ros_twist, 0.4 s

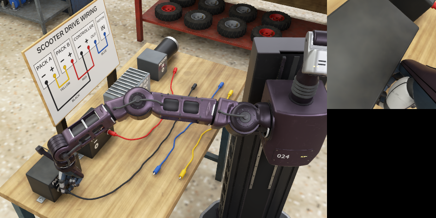R 153 -721 43, 47 -32 -82, -71 42 -57, 8, tips 8 32 102, 25 51 105, 5 54 106, -8 36 47, -19 35 43. Base. Camera 863 -374 1072, -73 -2 -68, -2 100 0

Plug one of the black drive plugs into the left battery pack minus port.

twist: {linear: {x: -0.002, y: -0.005, z: 0.004}, angular: {x: 0.00, y: 0.00, z: 0.00}}
gripper: {position: 0.000}
thumb: {thumb_x: 0.000, thumb_y: 0.000, thumb_z: 0.000}
index: {index_x: 0.000, index_y: 0.000, index_z: 0.000}
middle: {middle_x: 0.000, middle_y: 0.000, middle_z: 0.000}
ring: {ring_x: 0.000, ring_y: 0.000, ring_z: 0.000}
little: {little_x: 0.000, little_y: 0.000, little_z: 0.000}
cmd_vel: {linear: {x: 0.000, y: -0.001}, angular: {z: -0.002}}
